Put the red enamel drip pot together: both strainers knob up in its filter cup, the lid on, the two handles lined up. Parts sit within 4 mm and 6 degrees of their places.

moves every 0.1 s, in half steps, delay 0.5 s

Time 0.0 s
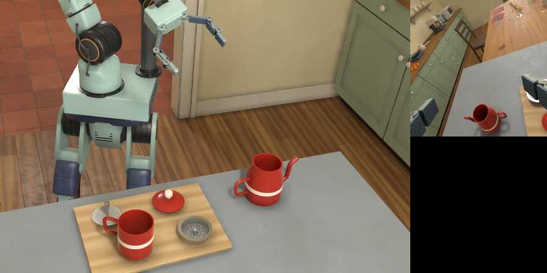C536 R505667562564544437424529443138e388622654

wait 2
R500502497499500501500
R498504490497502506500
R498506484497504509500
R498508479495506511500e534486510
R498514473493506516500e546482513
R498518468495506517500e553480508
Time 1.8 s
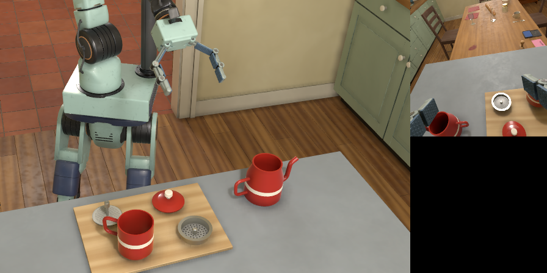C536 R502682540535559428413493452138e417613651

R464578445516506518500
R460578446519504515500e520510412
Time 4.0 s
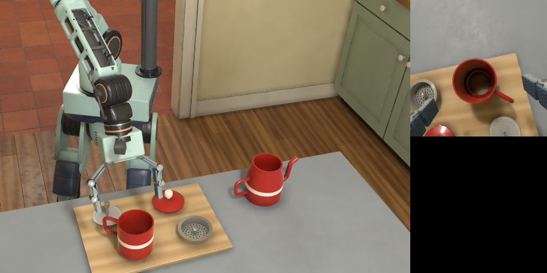C536 R466736499517591463409500459138e410627587

R522546480
R516552480500500500474
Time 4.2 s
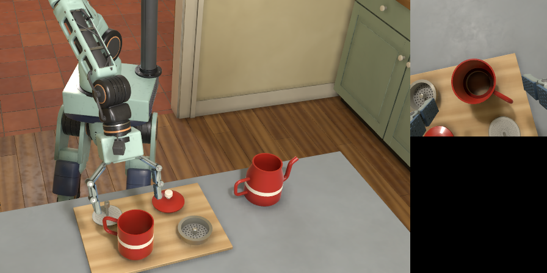C536 R466736499517591463409500459138e410627587

R509548487
R505536491
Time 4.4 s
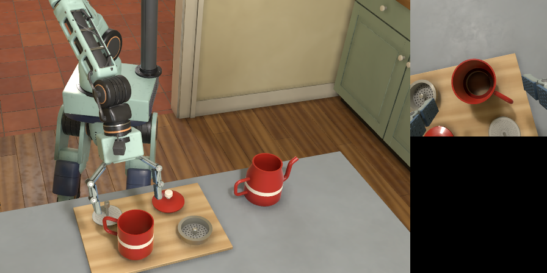C536 R467737498517591463409500458138e411628585

R501518496
hold
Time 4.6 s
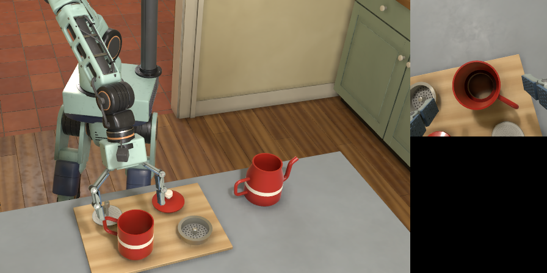C536 R470743495517591463409500458138e413631581

hold
R500500500500500500460
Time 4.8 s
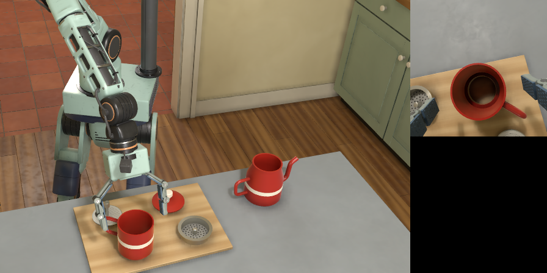C536 R471748494517591463409500458121e414634577

R500500500500500500460
R500500500500500500460
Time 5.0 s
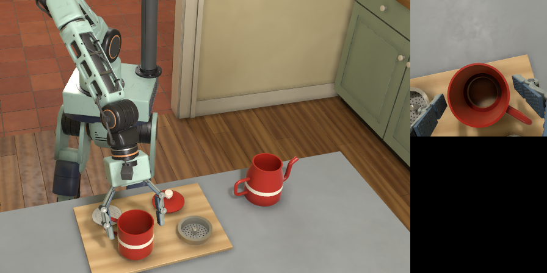C536 R471750494517591463409500458112e415635576

R500500500500500500460
R500500500500500500460
